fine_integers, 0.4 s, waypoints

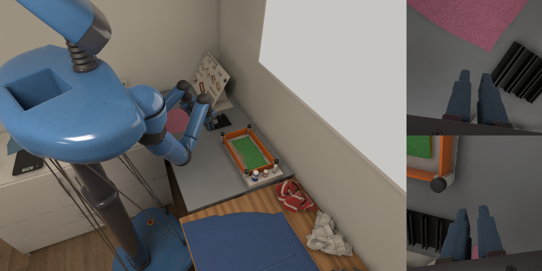R 553 -45 146, 18 -1 -98, -98 8 -18, 14. L 567 129 146, 17 -2 -98, 98 -8 17, 14. Base. Camera -215 -791 1133, 49 52 -70, 70 -72 -4
55301,-4505,14626,-20415,22143,-1972,1420,56706,12910,14574,22130,20373,1764,1417,0,0,0

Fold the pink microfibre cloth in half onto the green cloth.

55336,-4434,7432,-20416,22143,-1977,1420,56736,12975,7329,22128,20373,1761,1418,0,10,-8
